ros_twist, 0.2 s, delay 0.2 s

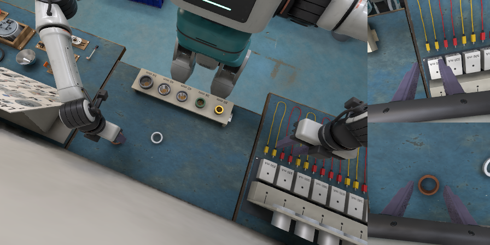R 568 -180 44, 0 0 -100, 0 100 0, 67. L 381 385 163, 0 0 -100, 1 100 0, 43. Base. Camera 600 97 720, -27 -8 -96, -41 91 4

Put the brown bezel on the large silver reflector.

right_twist: {linear: {x: 0.000, y: 0.000, z: -0.045}, angular: {x: 0.00, y: 0.00, z: 0.00}}
right_gripper: {position: 0.067}
left_twist: {linear: {x: 0.000, y: 0.000, z: 0.000}, angular: {x: 0.00, y: 0.00, z: 0.00}}
left_gripper: {position: 0.043}
cmd_vel: {linear: {x: 0.000, y: 0.000}, angular: {z: 0.00}}
